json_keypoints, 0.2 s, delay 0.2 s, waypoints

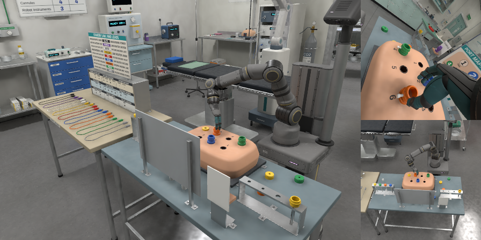R 348 -234 168, 0 2 -100, 67 74 2, 49, tips 13 8 105, 20 70 106, 5 69 105. Base. Camera 1308 581 757, -60 -69 -40, -74 67 -4
{"arm": {"points": [348.0, -237.0, 288.2, 325.3, -259.9, 167.6, 371.5, -208.8, 168.9], "thumb": [12.6, 8.0, 104.8], "index": [20.2, 69.9, 105.8], "middle": [5.1, 69.0, 105.5]}, "base": [0.0, 0.0, 0.000]}

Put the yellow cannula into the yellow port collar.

{"arm": {"points": [383.9, -139.8, 297.6, 359.0, -165.1, 177.1, 409.4, -110.3, 178.1], "thumb": [12.7, 4.9, 104.8], "index": [20.2, 73.0, 105.7], "middle": [5.1, 72.2, 105.4]}, "base": [0.0, 0.3, 0.000]}
